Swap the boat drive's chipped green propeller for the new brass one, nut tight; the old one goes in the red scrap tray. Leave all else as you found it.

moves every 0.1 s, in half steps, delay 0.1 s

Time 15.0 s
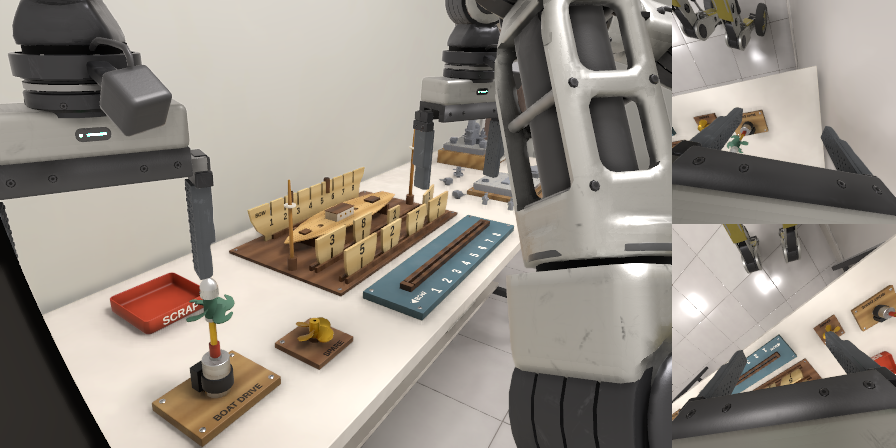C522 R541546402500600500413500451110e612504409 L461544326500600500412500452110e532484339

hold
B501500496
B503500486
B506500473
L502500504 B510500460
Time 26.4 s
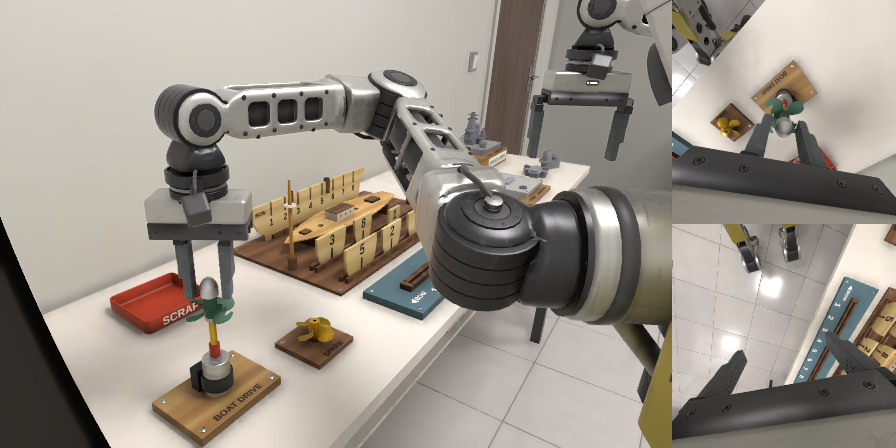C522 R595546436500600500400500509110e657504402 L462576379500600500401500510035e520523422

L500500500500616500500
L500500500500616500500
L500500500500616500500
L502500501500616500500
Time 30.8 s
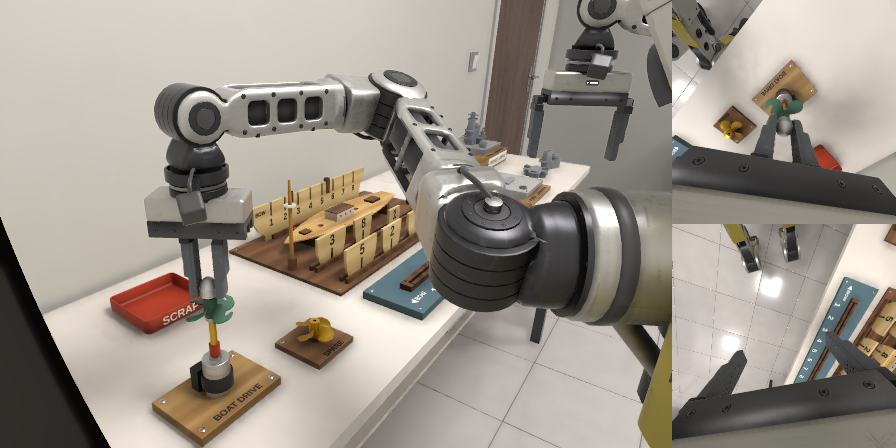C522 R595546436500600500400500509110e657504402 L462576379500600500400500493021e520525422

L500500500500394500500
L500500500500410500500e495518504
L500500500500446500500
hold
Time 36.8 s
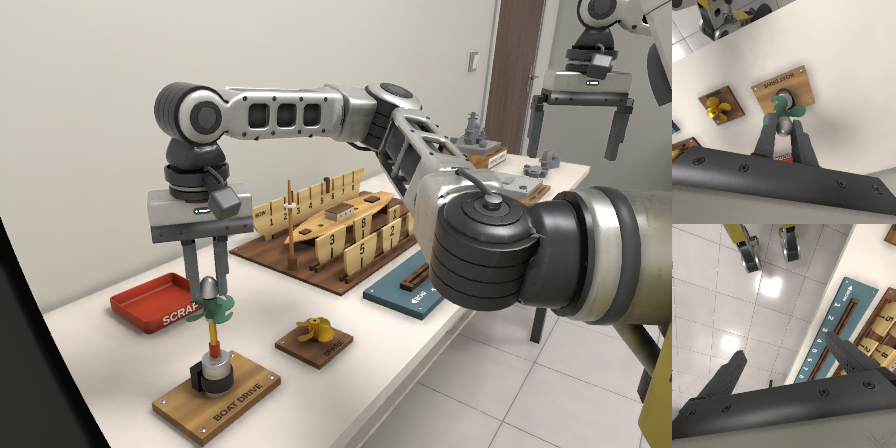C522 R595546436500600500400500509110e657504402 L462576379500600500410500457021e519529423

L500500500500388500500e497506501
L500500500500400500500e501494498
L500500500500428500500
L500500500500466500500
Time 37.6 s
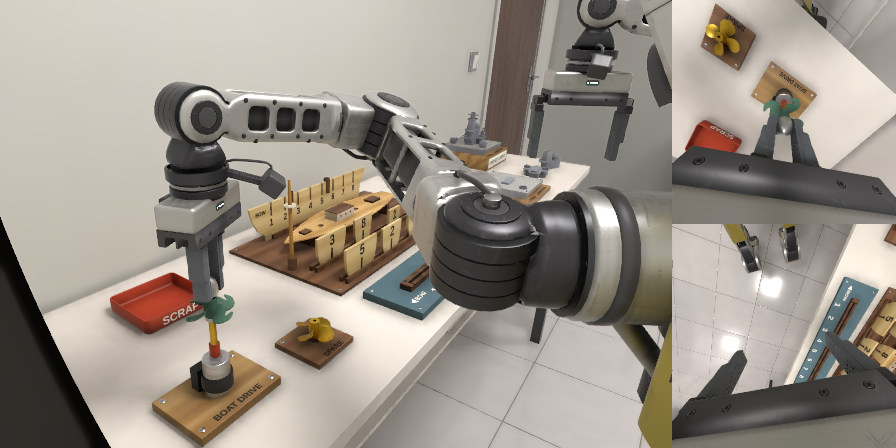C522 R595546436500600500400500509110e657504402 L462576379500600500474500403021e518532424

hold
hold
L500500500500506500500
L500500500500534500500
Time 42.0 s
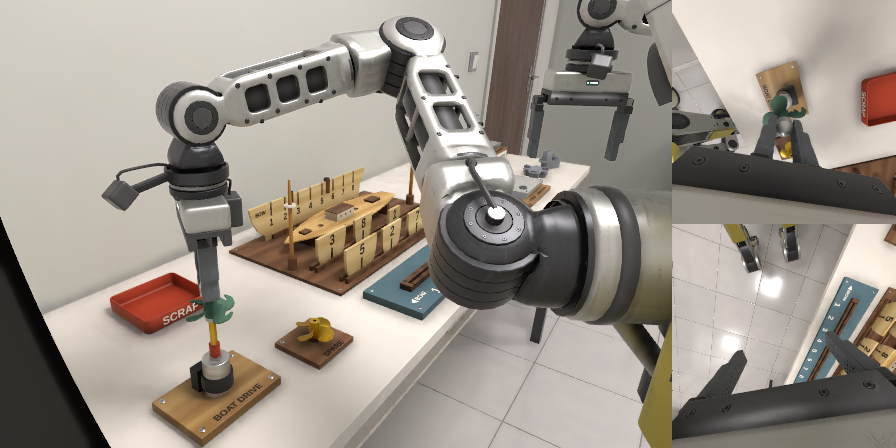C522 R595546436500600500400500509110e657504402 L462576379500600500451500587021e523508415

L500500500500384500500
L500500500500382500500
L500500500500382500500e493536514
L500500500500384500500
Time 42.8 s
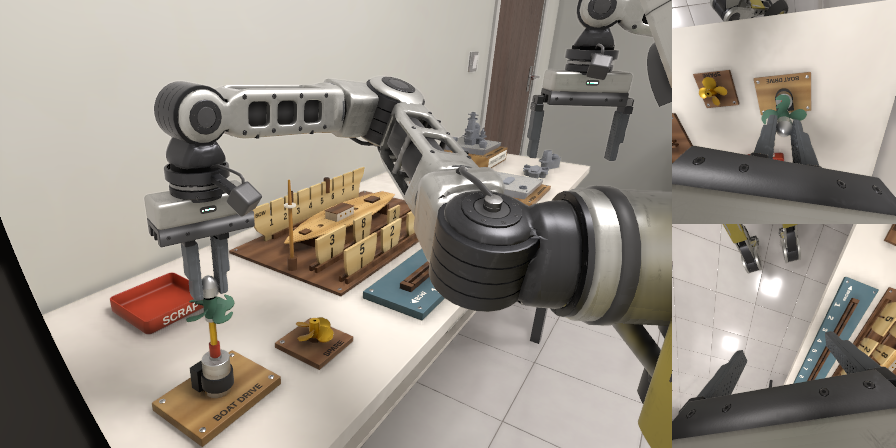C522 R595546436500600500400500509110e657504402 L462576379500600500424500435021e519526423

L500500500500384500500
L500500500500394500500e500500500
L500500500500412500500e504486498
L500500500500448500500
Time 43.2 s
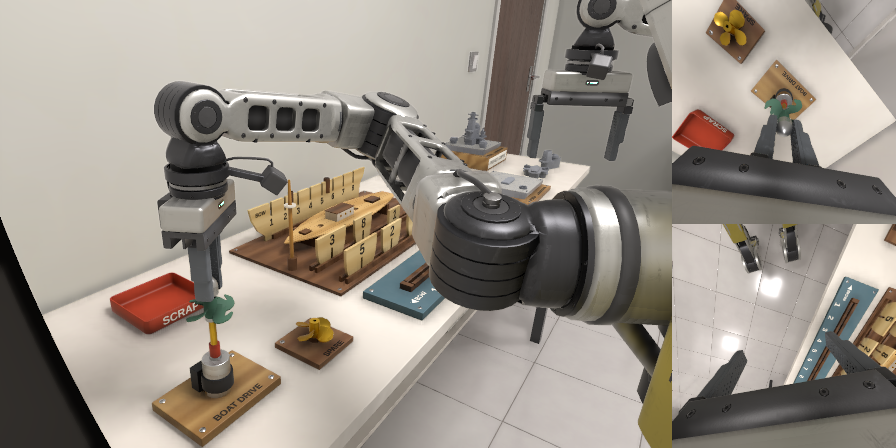C522 R595546436500600500400500509110e657504402 L462576379500600500496500400021e518532424

L500500500500482500500
hold
hold
L500500500500500500514
hold
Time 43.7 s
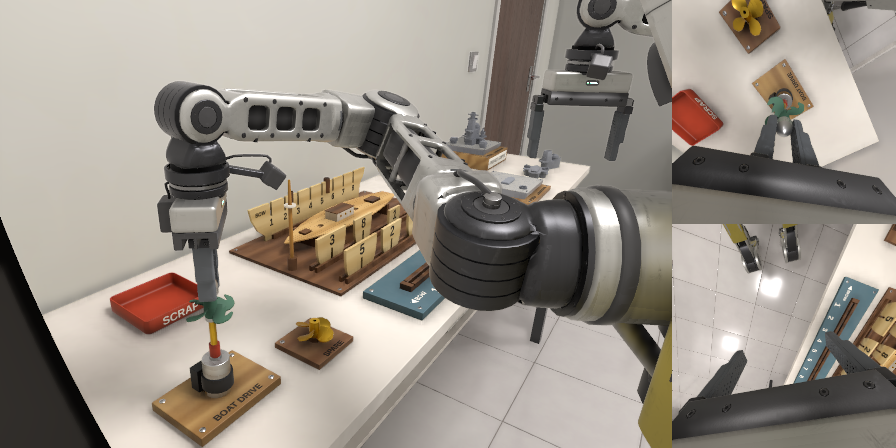C522 R595546436500600500400500509110e657504402 L462576379500600500512500401021e518531424

hold
hold
L500500500500518500500
L500500500500550500500
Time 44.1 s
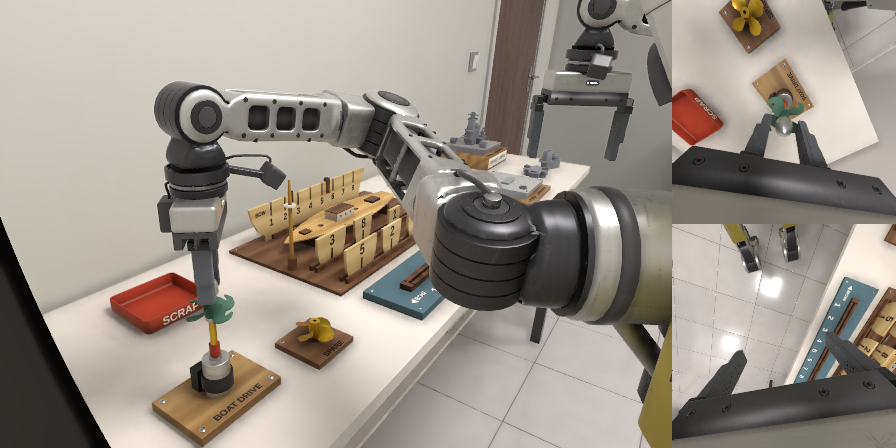C522 R595546436500600500400500509110e657504402 L462576379500600500512500401035e518531424

L500500500500580500500
L500500500500600500500
L500500500500612500500e511460491
L500500500500616500500
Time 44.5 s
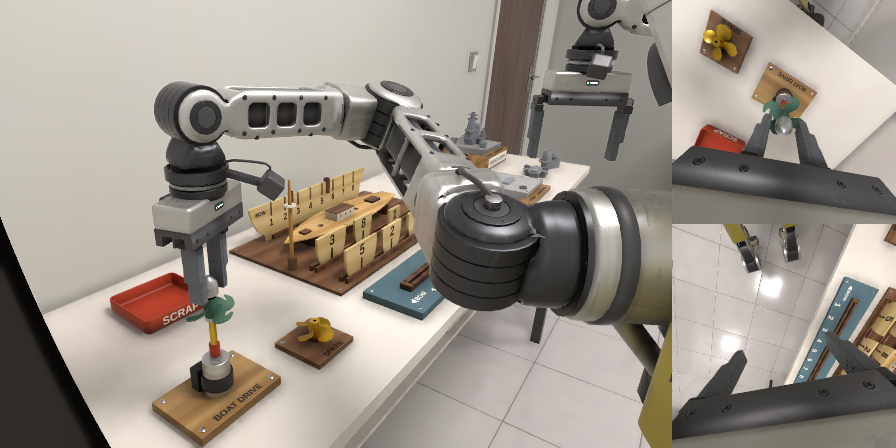C522 R595546436500600500400500509110e657504402 L462576379500600500458500409035e519527423

L500500500500616500500
L500500500500616500500
L500500500499616502500e512456482
L500500500499616502500
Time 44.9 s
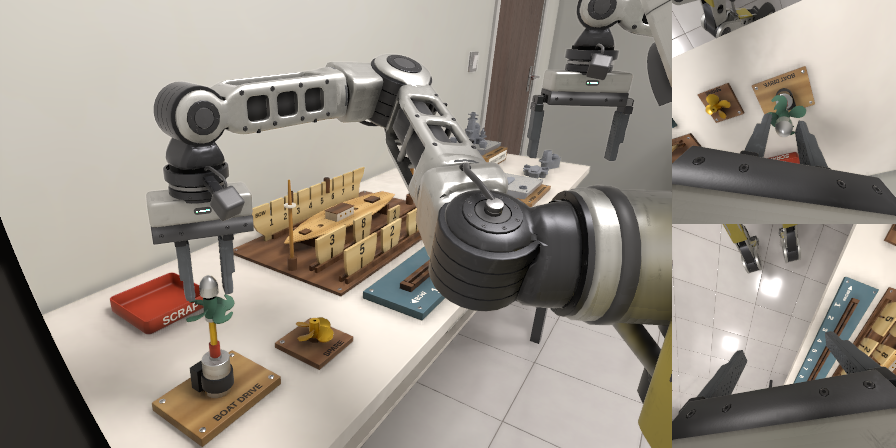C522 R595546436500600500400500509110e657504402 L462576379500600500403500474035e521518420

L500500500500616500500
L500500500500616500500
L500500500500616500500
L500498500500616500500e507450468
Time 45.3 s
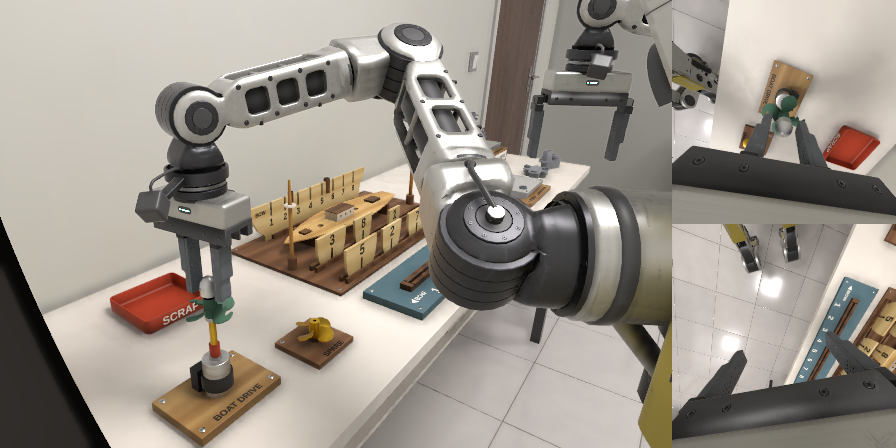C522 R595546436500600500400500509110e657504402 L462576379500600500418500558035e523509415

L500498500500616500500
L500500500500616500500
L500500500500616500500
L500500500500616500500e503452452
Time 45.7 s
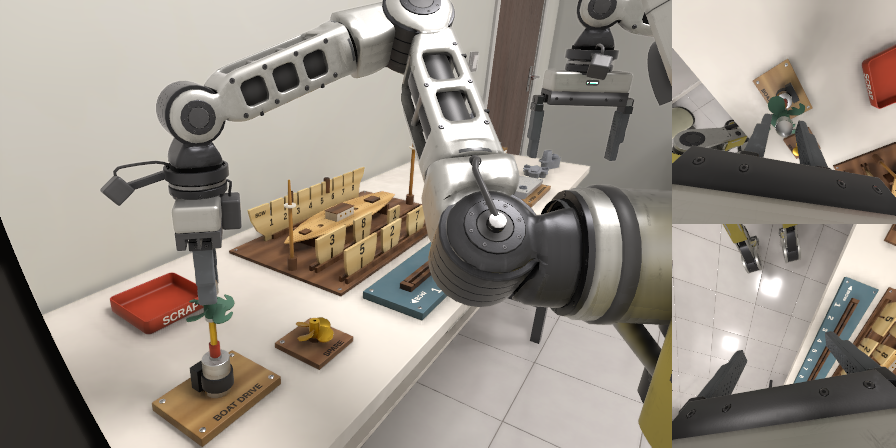C522 R595546436500600500400500509110e657504402 L462576379500600500492500600035e524498408

L500500500500616500500
L500500500502616501500
L500500500502610501500
L501500498500602500500
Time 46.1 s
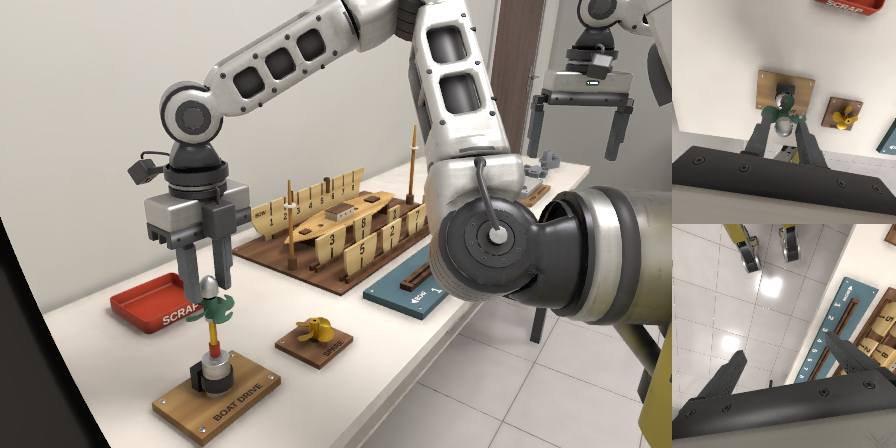C522 R595546436500600500400500509110e657504402 L462576379500600500572500569035e524488397

L500500500500582500500
L500500500500554500500
L500500500500528500475
L502500501500510500500
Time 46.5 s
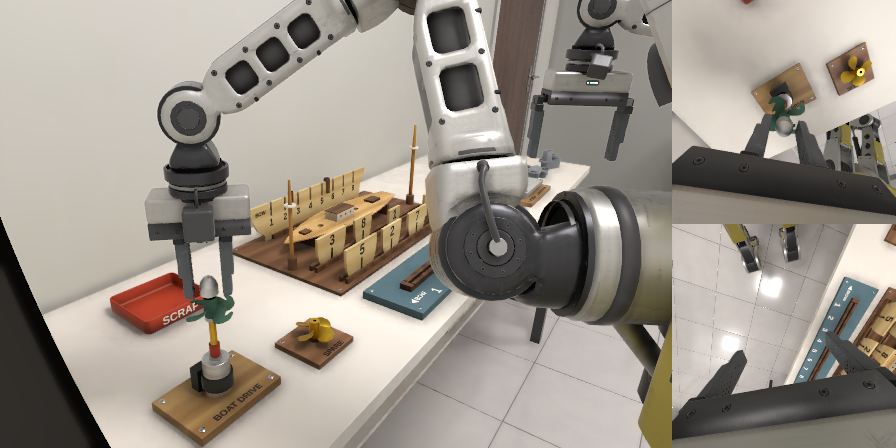C522 R595546436500600500400500509110e657504402 L462576379500600500599500515035e523483388

hold
hold
L500500500500480500500
L500500500500444500500
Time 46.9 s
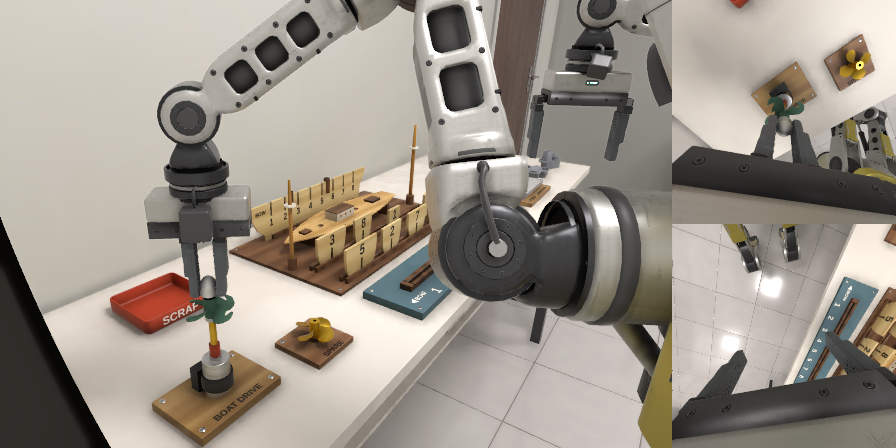C522 R595546436500600500400500509110e657504402 L462576379500600500599500510021e523482387

L500500500500412500500
L500500500500394500500
L500500500500386500500
L500500500500384500500e503542553
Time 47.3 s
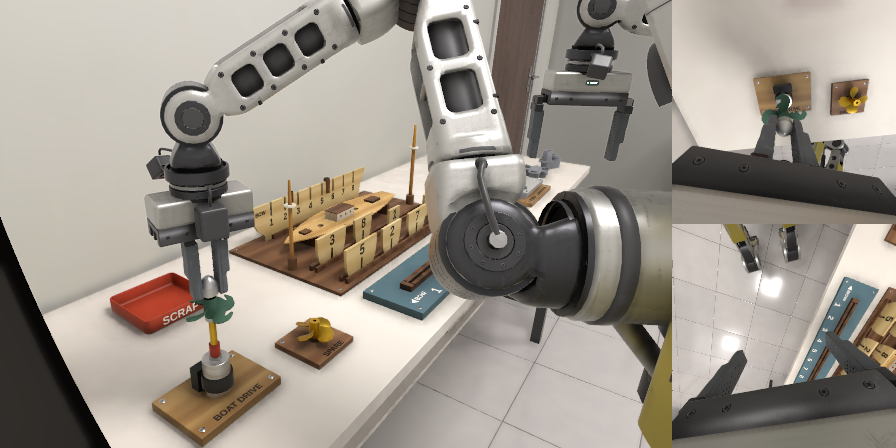C522 R595546436500600500400500509110e657504402 L462576379500600500577500564021e524488396

L500500500500384500500
L500500500500382500500
L500500500500382500500
L500500500500384500500e496544536
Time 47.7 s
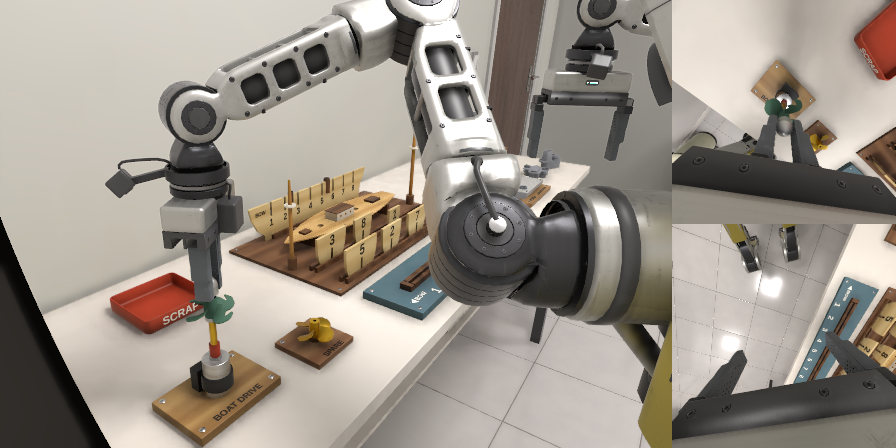C522 R595546436500600500400500509110e657504402 L462576379500600500499500600021e525498408

L500500500501384498500
L500500500501382498500
L500500500500382500500
L500500500500384500500
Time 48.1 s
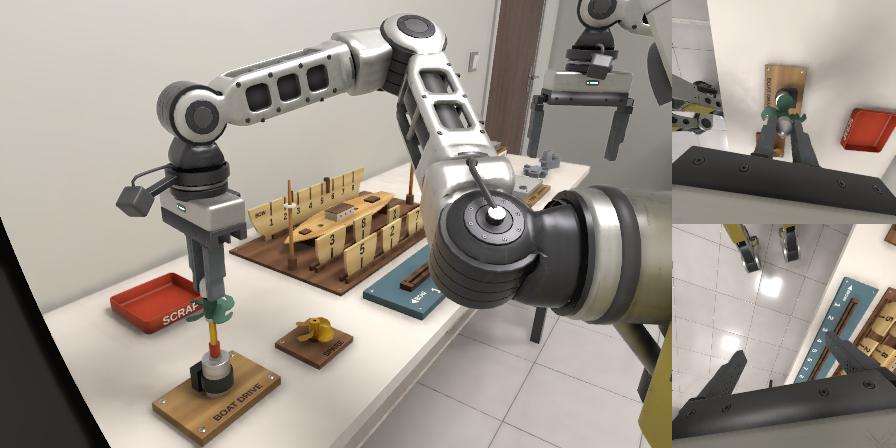C522 R595546436500600500400500509110e657504402 L462576379500600500422500563021e524508416

L500500500501384498500e491538518
L500500500500382500500
L500500500500382500500
L500500500500384500500
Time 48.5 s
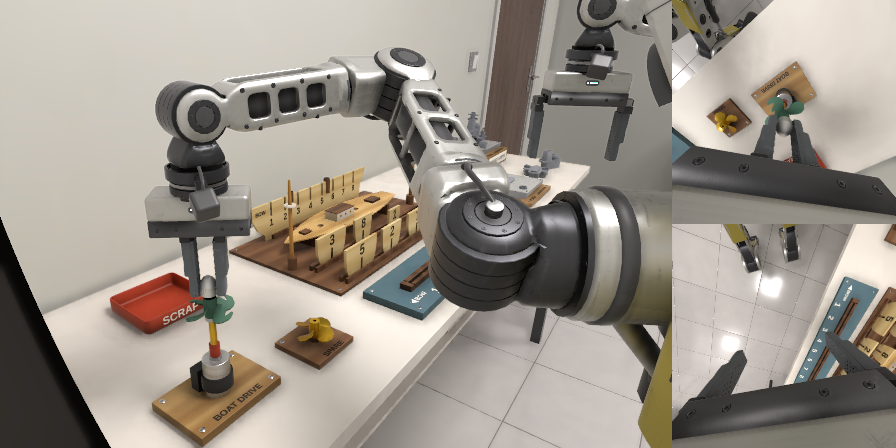C522 R595546436500600500400500509110e657504402 L462576379500600500402500479021e522518420

L500500500500384500500e491534511
L500500500500382500500
L500498500502382501500
L500496500500382500500
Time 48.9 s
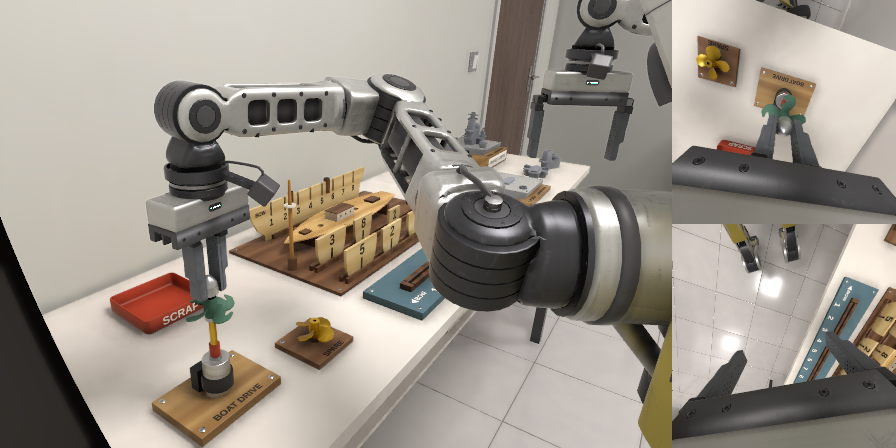C522 R595546436500600500400500509110e657504402 L462575379500600500454500411021e519527423

L500496500500390500500
L500494500502400501500
L500494500500428500500
L500498500500466500500
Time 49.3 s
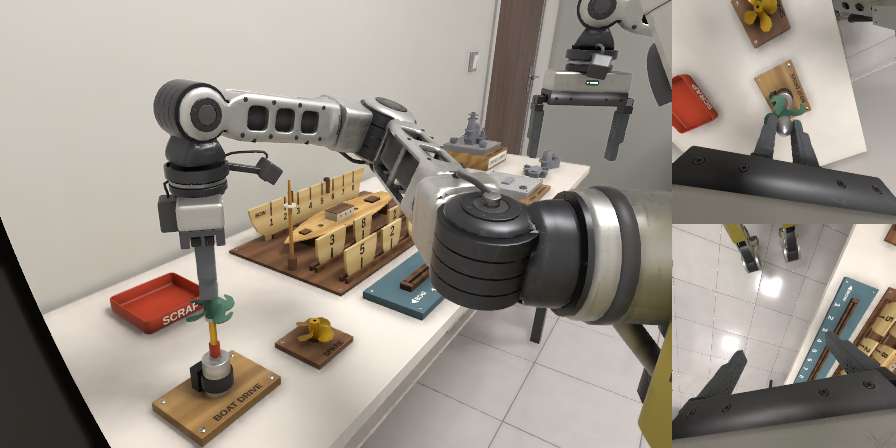C522 R595546436500600500400500509110e657504402 L462575379500600500534500406021e517534424

hold
hold
L501492498
L500484500
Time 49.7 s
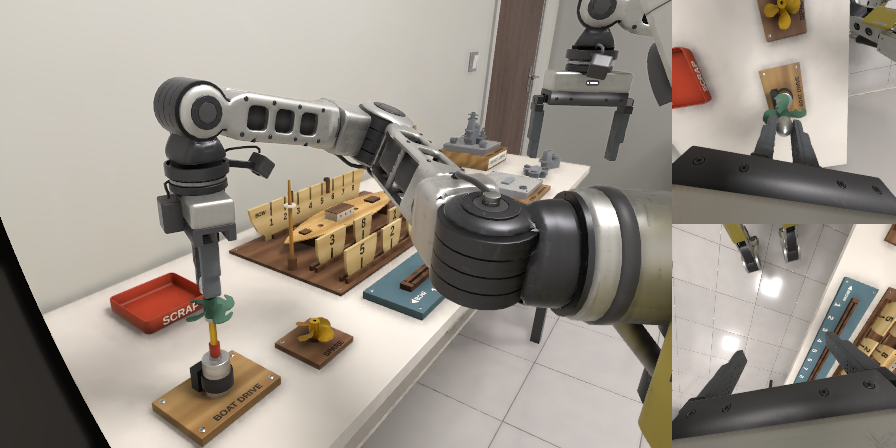C522 R595546436500600500400500509110e657504402 L462574379500600500548500412021e516535424

L492476502500502500500
L479472506500504500500
L452482514500506500500
L429500520500510500500e461486483
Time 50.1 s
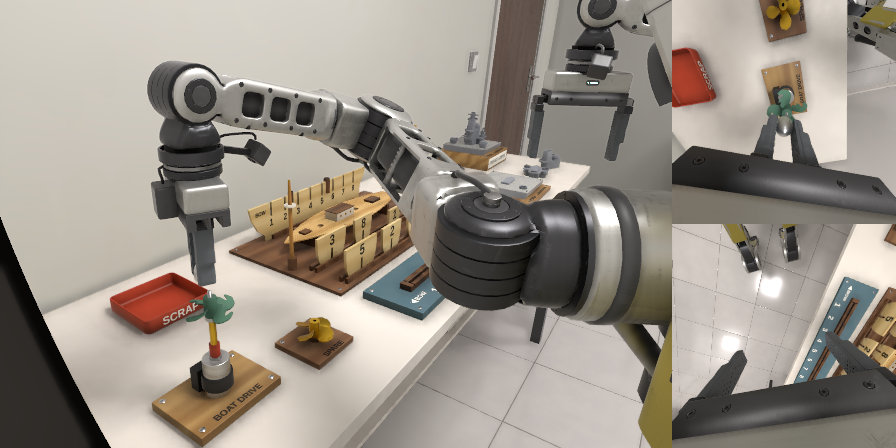C522 R595546436500600500400500509110e657504402 L460570380500600500547500412021e515533423

L412528524500514500500
L406548526500518500500
L405564528499520502500
L410572527501522503500
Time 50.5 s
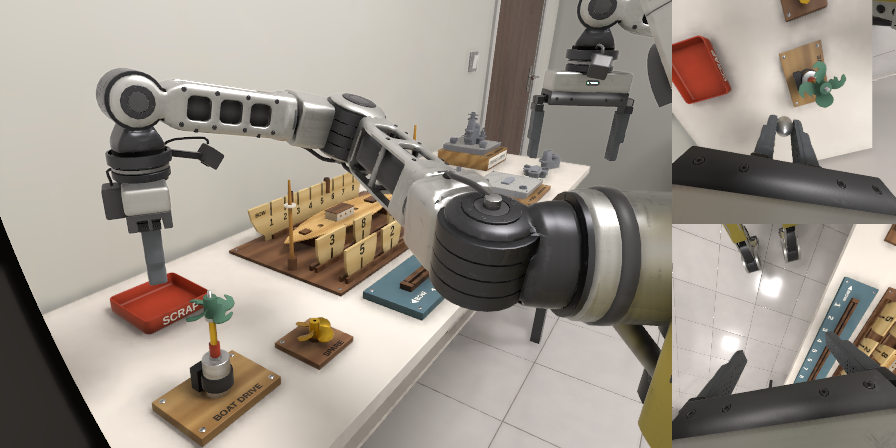C522 R595546436500600500400500509110e657504402 L442574385501600500538499407021e504532419

L422580523502522501500
L436588517502520501500
L458600513501512503500
L479604506501506503500
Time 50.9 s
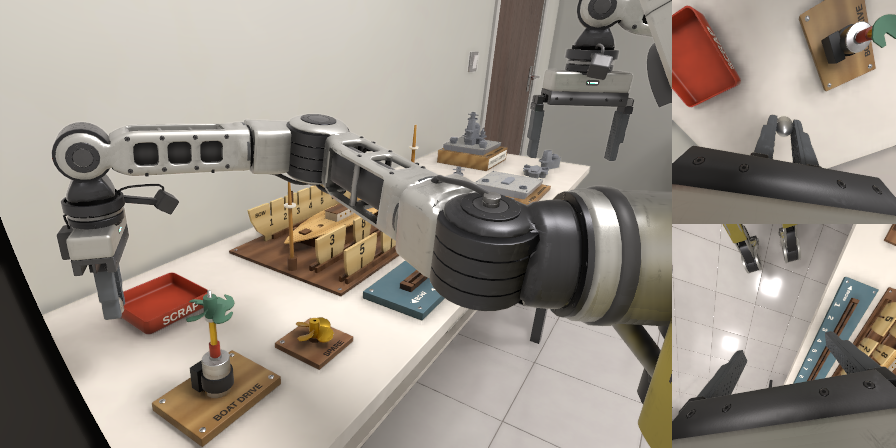C522 R595546436500600500400500509110e657504402 L425592390501600500523500403021e493539414

L493592503502504501500
L498572499500504500500
L500546500500504500500
L500528500
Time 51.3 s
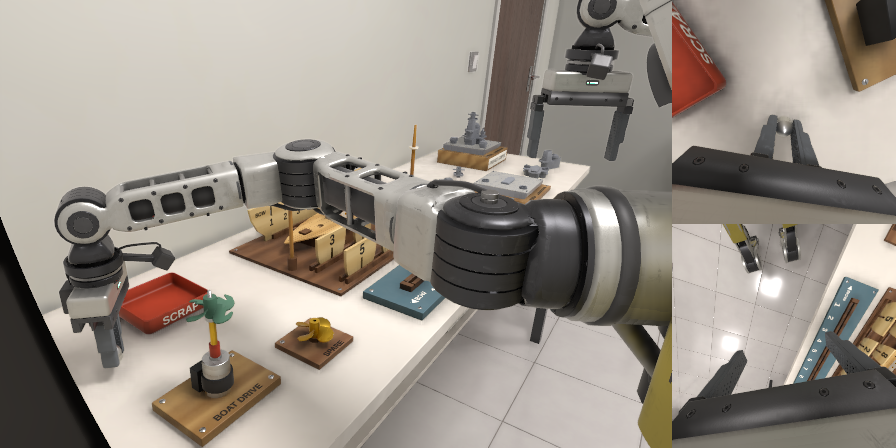C522 R595546436500600500400500509110e657504402 L422611391500600500519500402021e490547413

L500516500
L500508500499500502520
hold
hold
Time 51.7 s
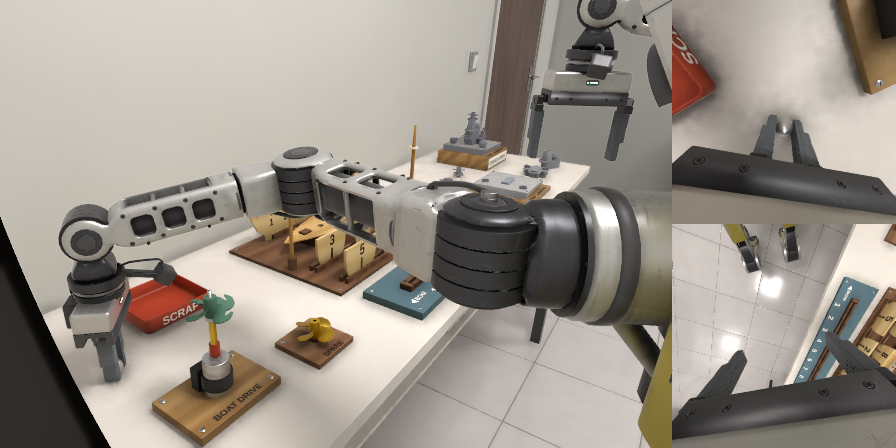C522 R595546436500600500400500509110e657504402 L422616391500600500518500402035e490549412

hold
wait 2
L500484500501502498500
L500462500501504498500
L500432500500508500500
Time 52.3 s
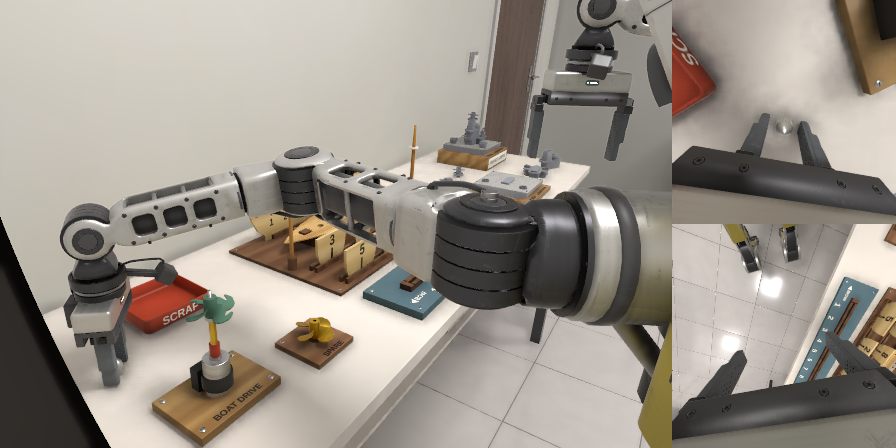C522 R595546436500600500400500509110e657504402 L422614391500600500517500402041e490549412

L503408499500512500500
L515398496500516500500
L530398491500516500500
L552408487500516500500
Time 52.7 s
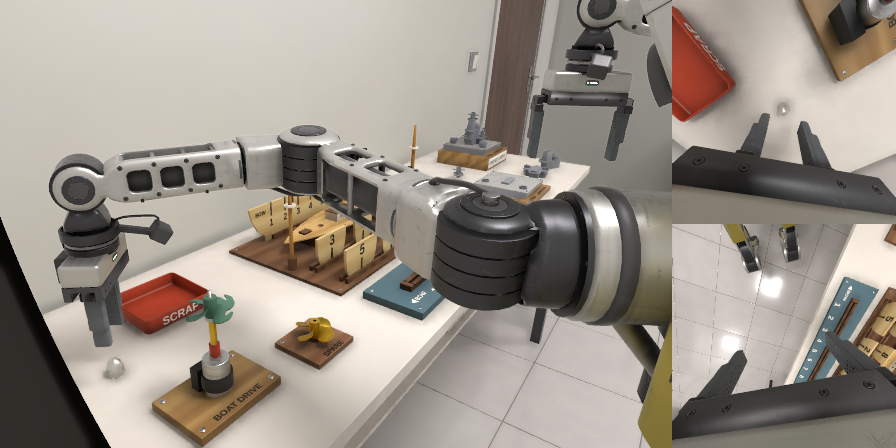C522 R595546436500600500400500509110e657504402 L424596390500600500509500400041e492540413

L572418478498514499500
L584426474498514499500
L589432475500514500500
L588450476500512500500e560468518
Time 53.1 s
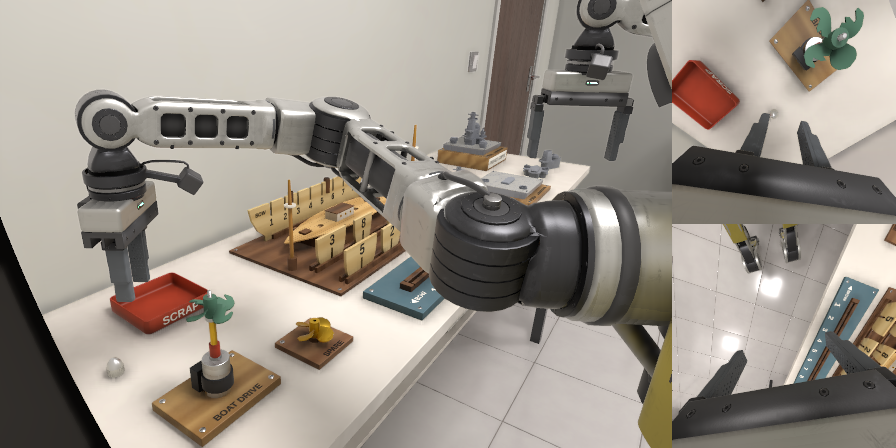C522 R595546436500600500400500509110e657504402 L438577386500600500497500400041e502532418

L580468476498510499500e559462513
L569488479
L560504482499502497500
L544510488
